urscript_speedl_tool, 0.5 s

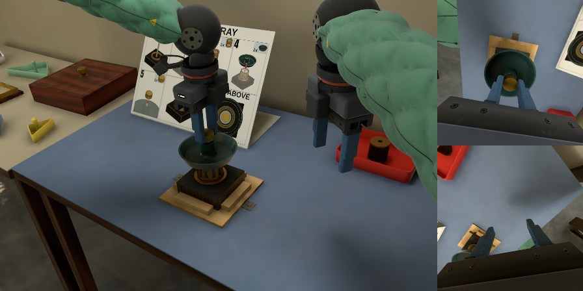R 162 373 527, 0 100 0, 31 0 -95, 68. L -53 413 675, 0 100 0, 60 0 80, 29. Base. Camera 570, -4 55 83, 100 7 0

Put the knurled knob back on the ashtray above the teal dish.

speedl(in_tool([0.000, -0.001, 0.000, 0.00, 0.00, 0.00]), a=5) # right
rq_move(98) # right
speedl(in_tool([0.000, 0.000, 0.001, 0.00, 0.00, 1.65]), a=5) # left
rq_move(255) # left
set_base([0.000, 0.000, 0.000])
